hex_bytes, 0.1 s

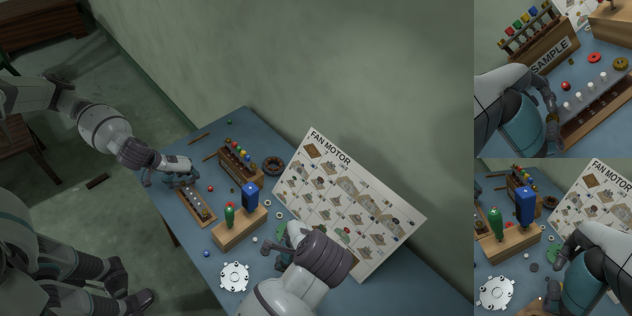R 101 798 298, -29 95 -10, 31 20 93, 8, tips 24 38 133, 26 78 136, 9 54 92. L -218 950 630, 0 100 1, -89 0 -45, 5, tips 26 -40 133, 33 -73 135, 9 -56 79. Base. Camera 999, -1 79 62, 100 2 0

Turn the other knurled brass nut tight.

800800800800800800EF8800800800800800800800800800800800800800800800FFF80985F82D81779F83A800800800800800800
